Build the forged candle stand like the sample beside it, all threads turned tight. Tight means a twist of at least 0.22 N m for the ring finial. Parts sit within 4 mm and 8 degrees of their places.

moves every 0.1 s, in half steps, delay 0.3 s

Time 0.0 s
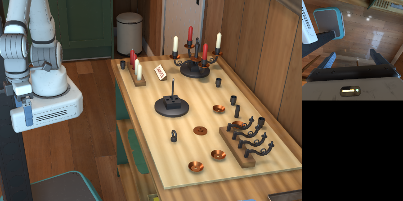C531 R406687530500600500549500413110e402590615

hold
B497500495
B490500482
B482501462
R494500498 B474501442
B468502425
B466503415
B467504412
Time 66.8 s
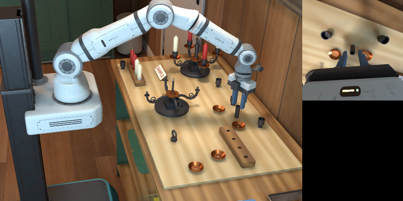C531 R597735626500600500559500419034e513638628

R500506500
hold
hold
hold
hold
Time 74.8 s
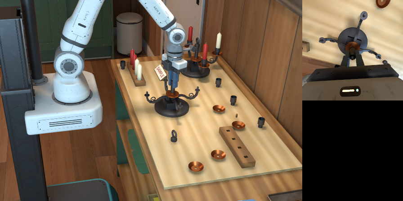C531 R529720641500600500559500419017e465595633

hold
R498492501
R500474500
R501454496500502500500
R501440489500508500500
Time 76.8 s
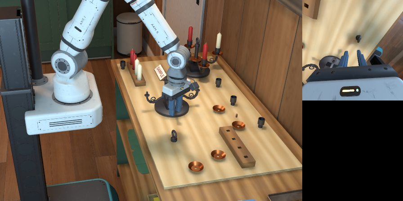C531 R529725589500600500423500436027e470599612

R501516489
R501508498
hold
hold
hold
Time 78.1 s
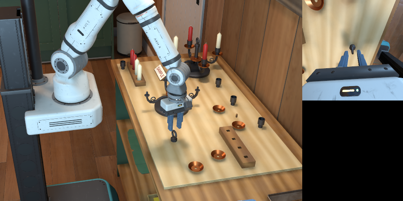C531 R529734583500600500412500453027e476603606

R500514500
R498506501
hold
hold
hold
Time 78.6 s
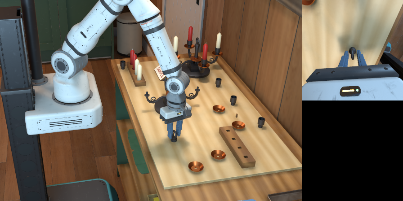C531 R529743583500600500412500453017e482607604

hold
hold
R501482502500496500500
R500462506500488500500
R499450517500470500500
R498448528500450500500
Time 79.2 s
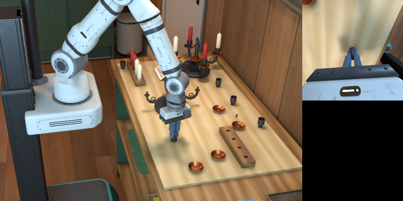C531 R529743583500600500412500452008e481607604

R498450536500434500500
R497452540500424500500
R498458542500422500500
R498462542502422499500
R498464542502422501500
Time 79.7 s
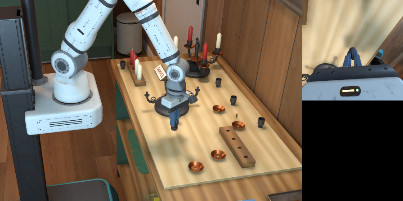C531 R529731589500600499433500425008e474601610

R498466542501422502500
R500468544500422500500
R500470542500422500500
R498470542500422500500
R498472542502422499500
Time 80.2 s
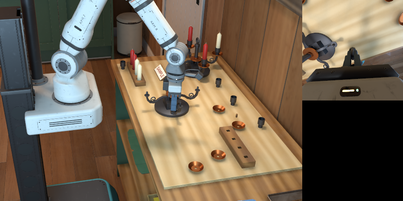C531 R528720601500600500507500400008e465595619

R498474542502420499500
R499474540500420500500
R500474542500422500500
R498474542500422500500
R498478542502422499500
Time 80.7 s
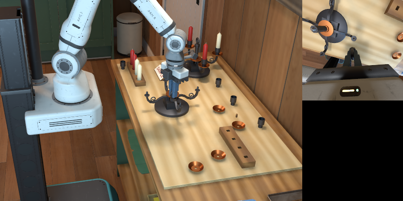C531 R528713613500600500572500431008e459592624

R498478542502422499500
R500478542500422500500
R498480542500422500500
R498482542500422500500
R498484542500422500500
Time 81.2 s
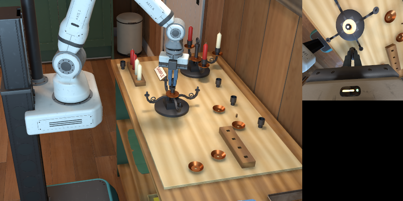C531 R527706624500600500600500496008e454590628

R498486542502422499500
R500488542502422501500
R499492538500428500500
R499498534500438500500
R499504525500454500500
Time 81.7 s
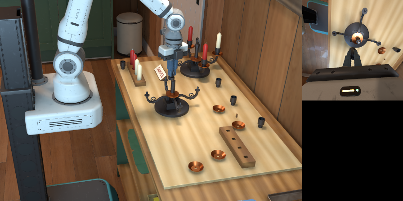C531 R527702634500600500582500558008e451590630

R499510517500470500500
R500510506502484499500
R499506502
R500504500
R500502500
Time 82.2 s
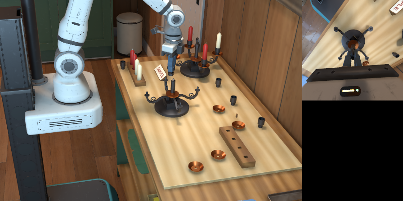C531 R527703643500600500542500591008e452590632

hold
hold
hold
hold
hold
R502500499
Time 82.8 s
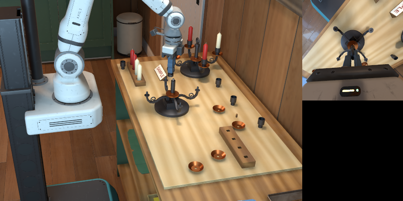C531 R527704643500600500541500591008e452590632

R503502497
R505504496
R507504496
R508504498
R508504498
R507504496
R507504496
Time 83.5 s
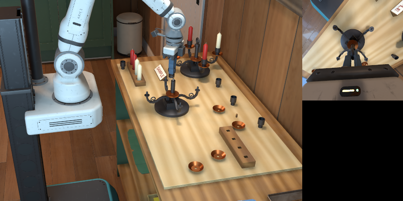C531 R528705642500600500541500591008e454590632

R505504496
R502504499
R500504500
R498504501
R498506501
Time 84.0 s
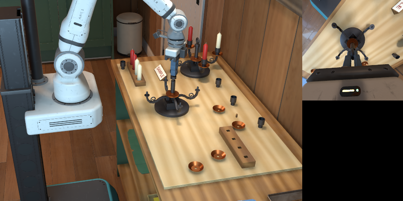C531 R530706641500600500541500591008e456591632

R500506500
R500508500
R498506501
R498508501
hold
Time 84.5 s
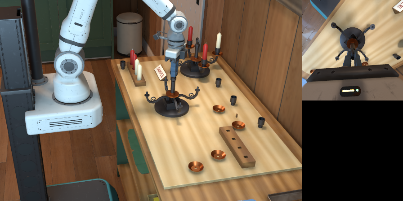C531 R530707641500600500541500591008e457592632

R500500500
hold
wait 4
R498500501500506500500
R498500501500528500500
R498500501500552500500
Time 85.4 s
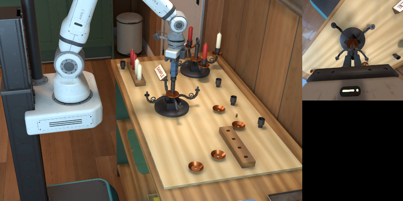C531 R530707641500600500541500591008e457592632

R498502501500574500500
R498502501500588500500
R498502501498592501500
R500502500498594501500
R501502502500594500500
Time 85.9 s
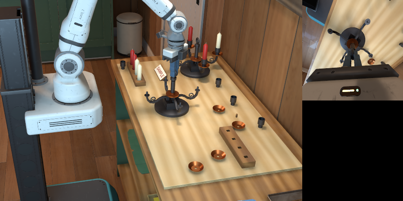C531 R530707641500600500575500566008e457591632

R501502502500594500500
R501502502500594500500
R501502502501596502500
R502500501501596502500
R502502501500594500500
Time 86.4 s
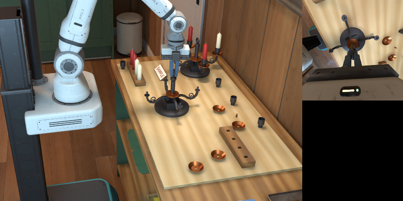C531 R529707641500600500599500487008e457591632

R502502501500594500500
R502500501501594502500
R504502501501594502500
R504502501501594502500
R504500499501596502500
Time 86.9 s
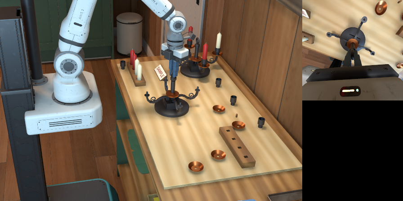C531 R529707641500600500554500416008e457591632

R504502499501596502500
R504502499501594502500
R504500499501594502500
R504500499501594502500
R503502497500596500500
